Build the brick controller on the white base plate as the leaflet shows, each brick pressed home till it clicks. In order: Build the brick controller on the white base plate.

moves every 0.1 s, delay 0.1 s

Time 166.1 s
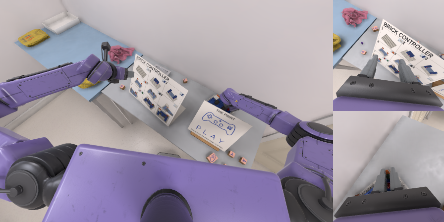C564 R617681343558581508513500401014e617596273 L449613356516575565597500476058e373566272 E508564

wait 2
R500502499
hold
R500502498
hold
R500504498
R500506499
R500508498
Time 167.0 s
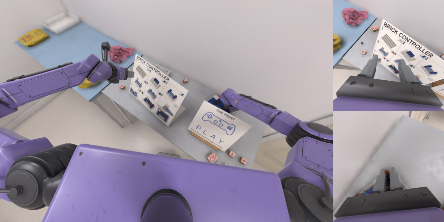C564 R618681343558581508513501401014e618596273 L450613356516574565597500476058e373566272 E508564

R500510498
hold
hold
R500508498
R500505499
hold
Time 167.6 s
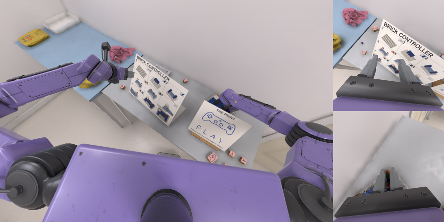C564 R618681344558581509513501401014e618596274 L450613357516574565597500476058e373566273 E508564

hold
hold
R500502499
R500499499
R500498499
hold
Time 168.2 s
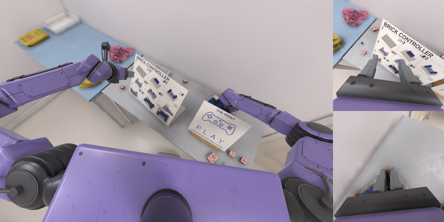C564 R617682343558581508513500401014e617596273 L449613356516575565597500476058e373566272 E508564

hold
hold
hold
hold
R501501501
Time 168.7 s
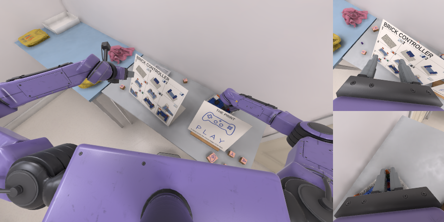C564 R617681343558581508513500401014e618595273 L449612356516575565597500476058e373566272 E508564

R500502501
R500505500
R500506499
R500508498
R500510498499500501500
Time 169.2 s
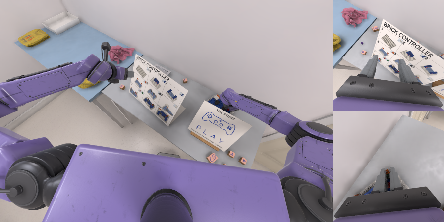C564 R618681344558581508513500401014e617596273 L450612357516574565597500476058e373566272 E508564

R501512497
hold
hold
R500509498499500501500
R500506499
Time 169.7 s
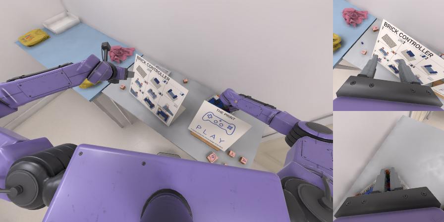C564 R618682344558581508513501401014e618596274 L450613357516574565597500476058e373566273 E508564

R500505500
hold
hold
R500501500500500500500
R500499500
R500498500
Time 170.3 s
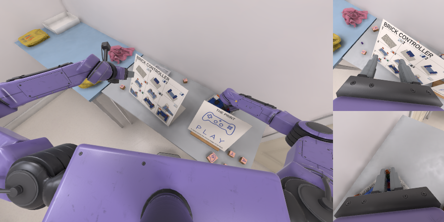C564 R618681344558581508513500401014e617596274 L450612357516574565597500476058e373566272 E508564

hold
R500498499
hold
hold
hold
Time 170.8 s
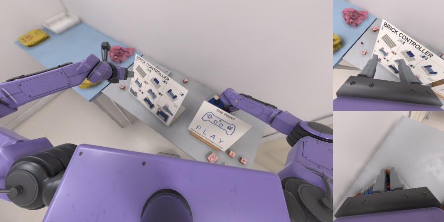C564 R617681343558581508513500401014e618595273 L449612356516574565597500476058e373566272 E508564

hold
R500503499
R500505499
R500507499
R500507499
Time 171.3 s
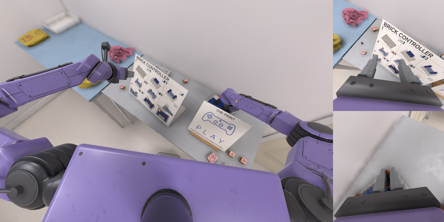C564 R617682343558581508513500401014e617596273 L449612356516575565597500476058e373566272 E508564

R501508498
R501508498499500501500
hold
hold
R501504499
